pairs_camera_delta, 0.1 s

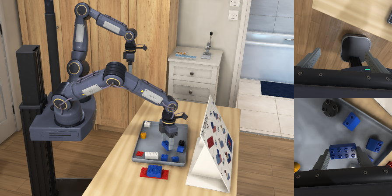R 103 232 1730, -2 91 42, 41 39 -82, 62. L -102 -170 2107, -3 91 42, 2 42 -91, 110. Camera 1798, 2 -91 -42

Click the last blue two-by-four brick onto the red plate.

R: position x=-3 y=-7 z=-40 rotation rx=-0.2 ry=+5.8 rz=+2.7 grip=-10 | L: position x=+0 y=+0 z=+0
